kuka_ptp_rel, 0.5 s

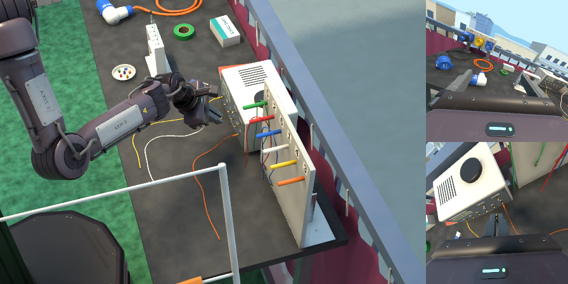R joints -6 34 -21 97 -6 -49 81, 515 -279 940, 59 -10 -80, -54 -78 -31, 5. L joints -43 40 -1 88 16 42 -124, 377 396 997, 96 -26 -7, -23 -93 29, 110. Torso joints 945. Base. Camera -139 -1261 2186, 36 55 -75, 83 -56 -2

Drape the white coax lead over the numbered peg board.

R: PTP_REL {A1 -22.58, A2 3.97, A3 17.08, A4 8.56, A5 12.85, A6 24.75, A7 15.42}
R: GRIP(0.0)
L: PTP_REL {A1 0.22, A2 -0.02, A3 -0.12, A4 -0.17, A5 -0.06, A6 -0.03, A7 -0.04}
